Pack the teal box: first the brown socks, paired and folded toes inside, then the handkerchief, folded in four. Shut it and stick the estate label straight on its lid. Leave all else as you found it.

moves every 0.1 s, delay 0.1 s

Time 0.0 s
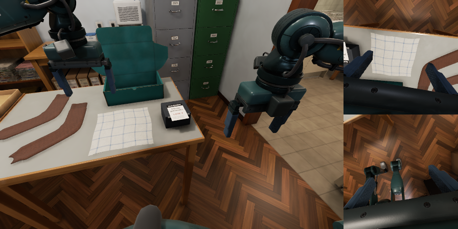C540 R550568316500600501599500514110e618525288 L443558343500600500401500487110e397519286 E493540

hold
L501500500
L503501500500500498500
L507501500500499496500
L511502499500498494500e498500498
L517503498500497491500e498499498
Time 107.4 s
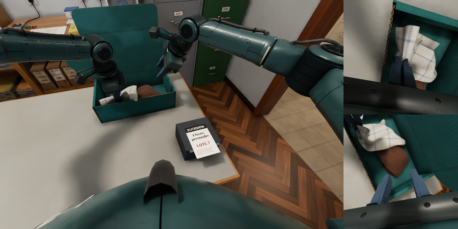C548 R488583382451581532496461592040e572542316 L447604360497599510471489595003e404523299 E497549

hold
hold
L501503512503501501500
L501507523506501502500
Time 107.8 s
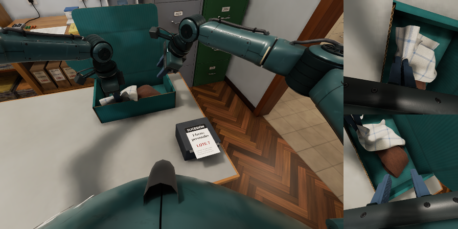C548 R488583382451581532496461592040e572542316 L447604362497599512471488595003e405524300 E497549

L502510528506500502500
L501511528505500502500
L500512527
L500513524
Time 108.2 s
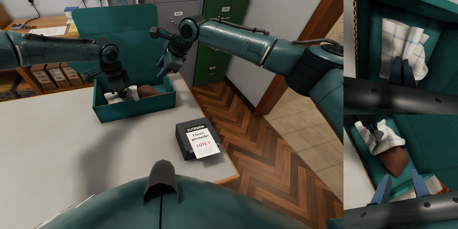C548 R488583382451581532496461592040e572542316 L447608372494598518472481594003e410527303 E497549

L500515517499500499500e517512508
L501516508497500499500e514512506
L501517501495500499500
L501518498495500498518
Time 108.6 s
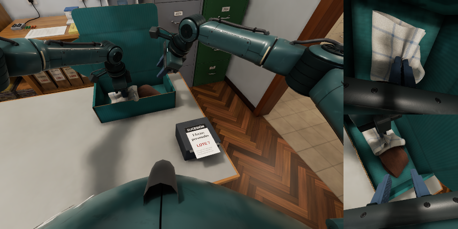C548 R488583382451581532496461592040e572542316 L447615377495599514472485595003e418535307 E497549

L499511502499500499500
L498504507502500501531
L498499509504500501500
L498498509504500501528
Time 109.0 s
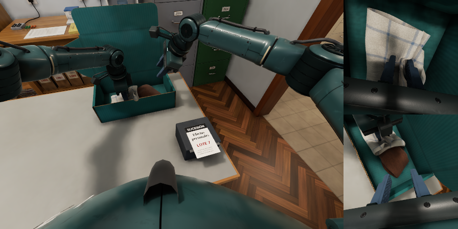C548 R488583382451581532496461592040e572541316 L447618379496599514472485595027e419537307 E497549

L497498508503500501500
L498496507503500501500
L498489504503500501500
L497481500504500501500
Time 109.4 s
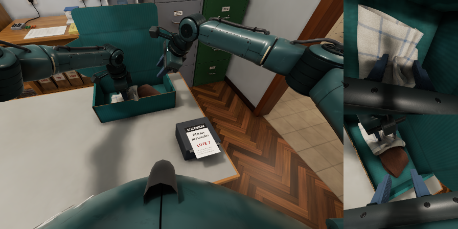C548 R488583382450581532496461592040e572541316 L446617382494598519472481594050e420537307 E497549

L497476497504500501500
L496475494503500501500e487477493
L492472490503500501497
L488470486504500501500
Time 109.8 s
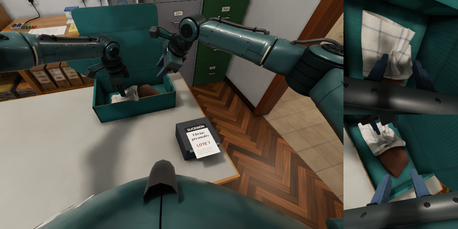C548 R488583382450581532496461592040e572542316 L445607380493597524473475593050e415530305 E497549

L486469483504500501500
L486469482504500501500
L486468482504500502500
L486470483504500501500e480479481
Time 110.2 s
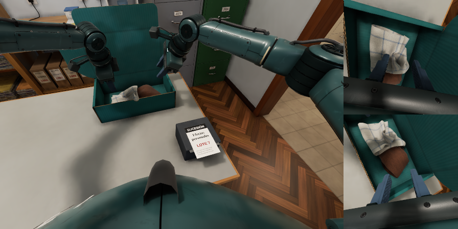C548 R488583382450581532496461592040e572542316 L438592373491595531473468591047e402518296 E497549

L491481489502500501497
hold
hold
hold
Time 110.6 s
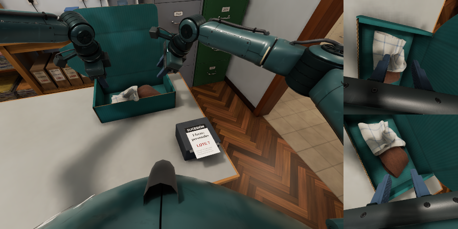C548 R488583382450581532496461592040e572542316 L436587370490594533474466590044e399515293 E497549

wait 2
R500498500 L500498500
R500492500e500492500 L500492500e499492500
R500483500e500483500 L500483500e499483500
R500476500e500476500 L500476500e500476500
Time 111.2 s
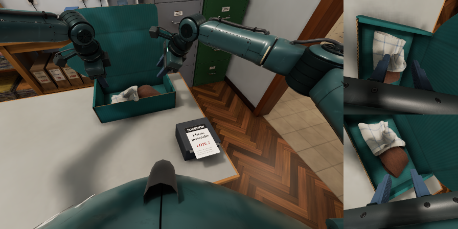C548 R488583382451581532496461592040e572542316 L436587370490594532474466590044e399515293 E497549

R500473500e500475500 L500473500e500475499
R500471500e500474500 L500471500e500475499
R500475500e500476500 L500474500e500477499
R500479500e500479500 L500479500e500479500
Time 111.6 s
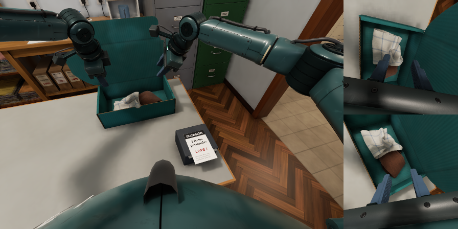C548 R488582382451581532496461592040e572541316 L436586370490594532474466590044e399514293 E497549

R500480500e500480500 L500481500e500479500
R500482500e500480500 L500483500e500480501
R500489500e500485500 L500489500e500485501
hold
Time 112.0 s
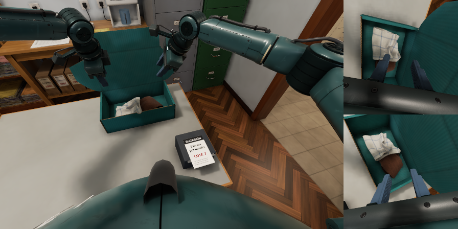C548 R488582382450581532496461592040e572541316 L436586370490594532474466590044e399515293 E497549

hold
hold
hold
hold
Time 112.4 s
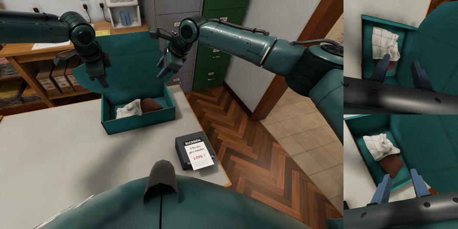C548 R488583382451581532496461592040e572542316 L436588370490594532474466590044e399515293 E497549

B500500505
B501499518
B502498536
B503497552
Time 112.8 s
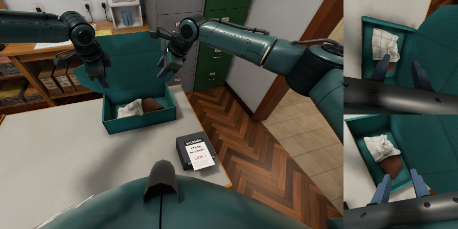C548 R488583382450581532496461592040e572542316 L436587370490594532474466590044e399515293 E497549

B503497561
B503497560
B502497551
B501498535
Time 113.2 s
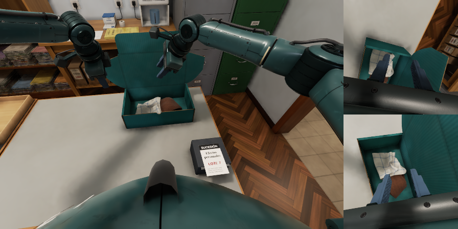C548 R488583382451581532496461592040e571542317 L436588370490594533474466590044e398515292 E497549

R501500500 B501499516
hold
hold
hold
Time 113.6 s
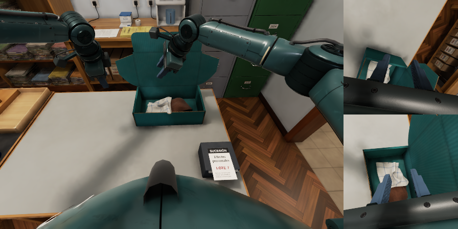C548 R488583382451581532496461592040e572542316 L436587370490594533474466590044e399515293 E497549

hold
hold
hold
hold
E500492
